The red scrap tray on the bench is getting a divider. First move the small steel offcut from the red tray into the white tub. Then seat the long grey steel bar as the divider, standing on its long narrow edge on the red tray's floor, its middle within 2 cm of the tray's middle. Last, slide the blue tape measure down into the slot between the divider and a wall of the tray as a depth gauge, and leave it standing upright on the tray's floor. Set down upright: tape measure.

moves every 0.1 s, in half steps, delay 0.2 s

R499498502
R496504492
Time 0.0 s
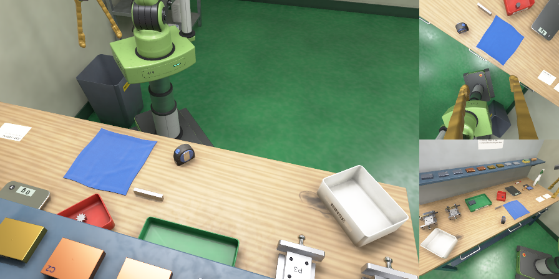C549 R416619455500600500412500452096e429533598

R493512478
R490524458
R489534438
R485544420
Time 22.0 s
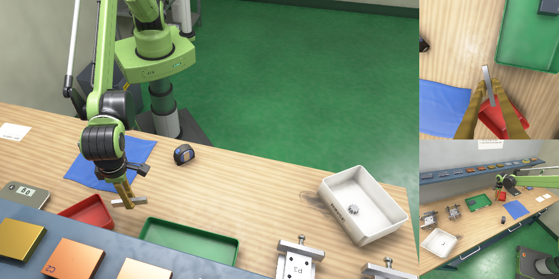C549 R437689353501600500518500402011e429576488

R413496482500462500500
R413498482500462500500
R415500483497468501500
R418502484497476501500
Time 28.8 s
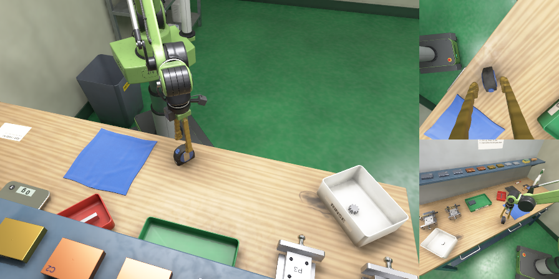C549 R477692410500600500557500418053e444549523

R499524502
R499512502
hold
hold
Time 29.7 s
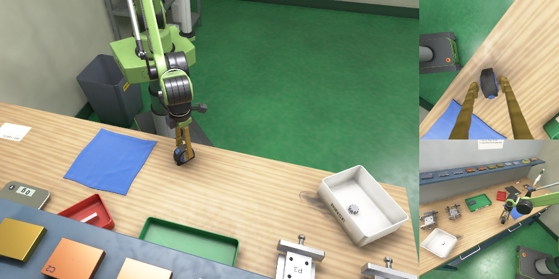C549 R476698410499600500557500418052e445551520

hold
hold
hold
hold
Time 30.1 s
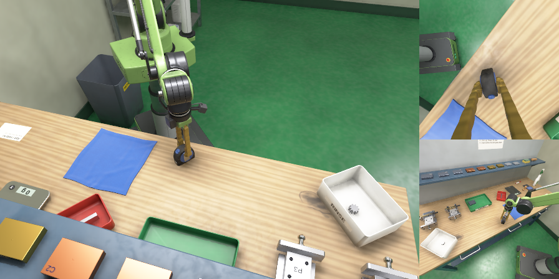C549 R476698410499600500557500418031e445551520

hold
hold
hold
R500482500
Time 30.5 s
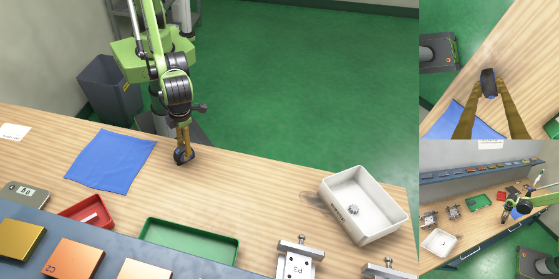C549 R476698410499600500557501418031e445551520

R500466500
R497442501
R494426500
R475420486
R454430470
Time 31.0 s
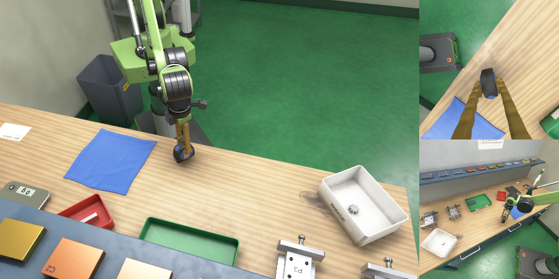C549 R476690410499600500557501418031e443548525

R430456453
R417480443
R410494439
R410496439
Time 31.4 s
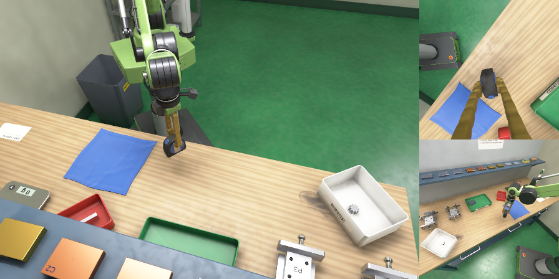C549 R466679402500600501557500418031e438547525

R412496439
R412498439
R410496439
R410496439
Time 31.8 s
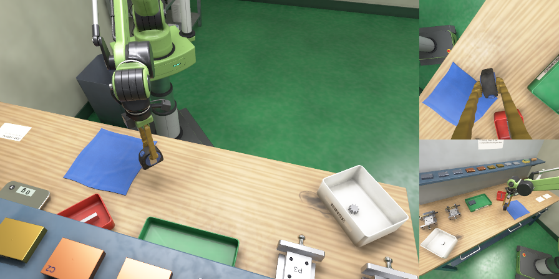C549 R448679389500600501557501418031e433552516

R410496439
R411498437
R410496439
R412496439
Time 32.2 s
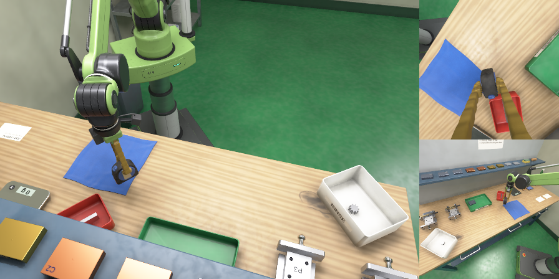C549 R430679375500600501557501418031e426559506

R412496439
R414498440498500499500
R420500445
R431504455
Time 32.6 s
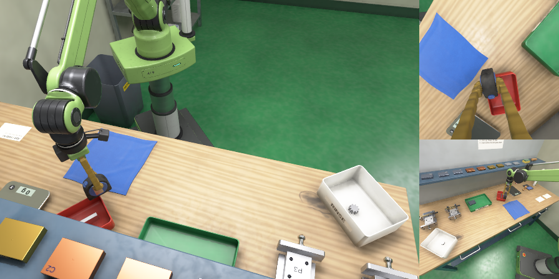C549 R412679362500600501557501418031e419568496

R452510469
R468512482
R486506493
R496500499
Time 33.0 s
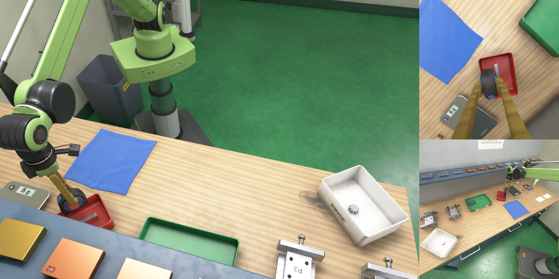C549 R399681353501600500557500418031e414575490

hold
hold
R500510500
R500526500
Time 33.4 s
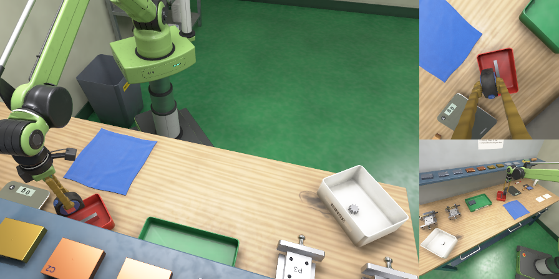C549 R398682352500600500557500418031e414576490

R500540500
R501544503
R501542503
R500538500
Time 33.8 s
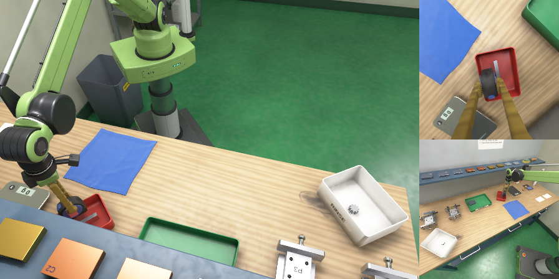C549 R398691352500600500557500418031e414578487

R500526500
R499516502
hold
R499500502
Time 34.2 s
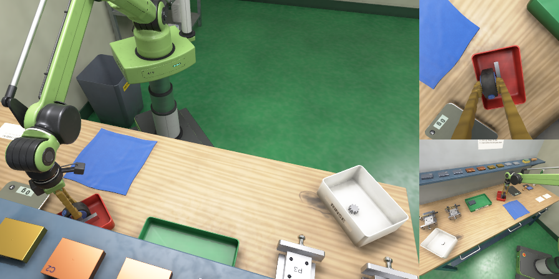C549 R399697352500600500557500418031e413581485

hold
hold
R499498502500500500517
hold
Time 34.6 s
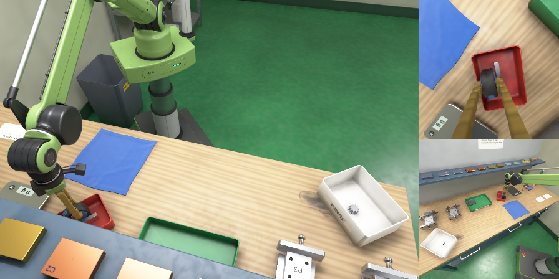C549 R399697352500600500557500418031e414581485

hold
hold
hold
hold
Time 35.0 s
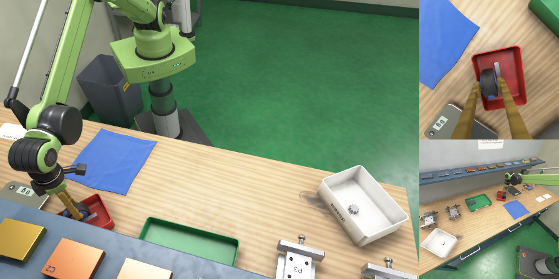C549 R399697352500600500557500418045e414581485

R497490501
R497476501
R499456502
R499436502
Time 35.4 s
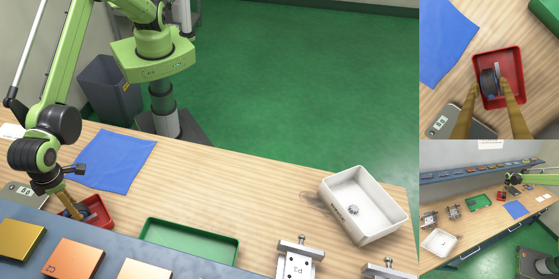C549 R399695352500600500557500418048e414580486

R503420510500500500512
R504412523
R509418538500500500519
R512434547
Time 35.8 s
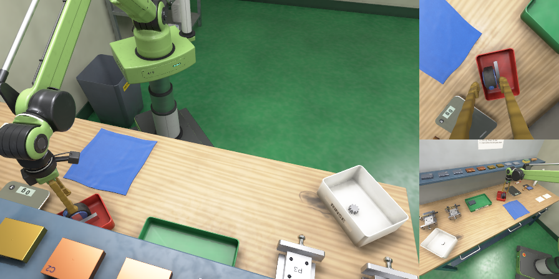C549 R399680354500600500557500418051e414574491

R512456547500500500511
R511470540
R505484526
R502492511
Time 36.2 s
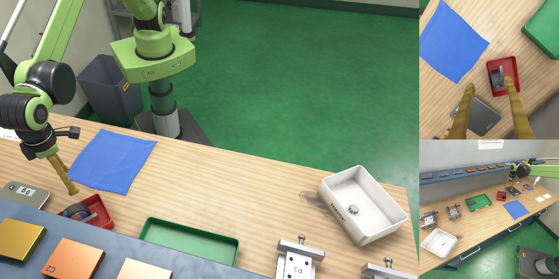C549 R402670363500600500557500418070e416564500

hold
hold
hold
hold
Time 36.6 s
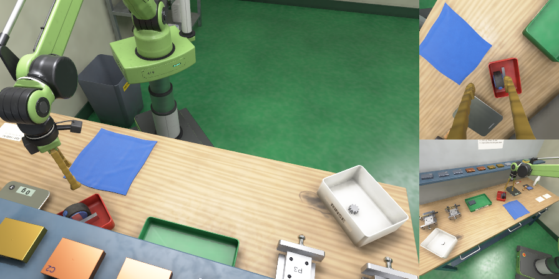C549 R402669364500600500557500418070e416563501

hold
hold
hold
hold
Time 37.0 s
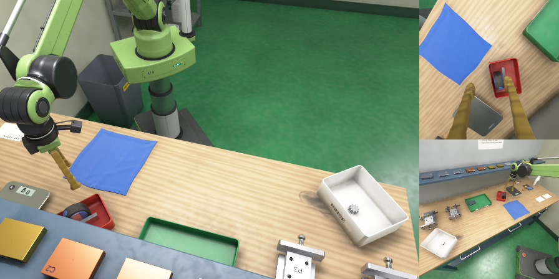C549 R402670364500600500557500418070e416564501

hold
hold
hold
hold
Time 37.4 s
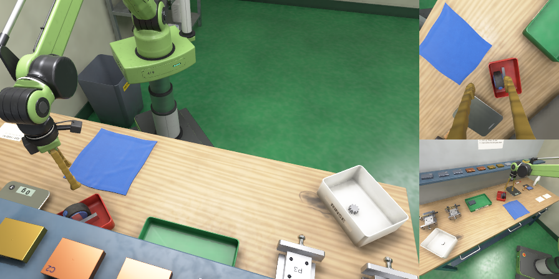C549 R402670364500600500557500418070e416564501

done
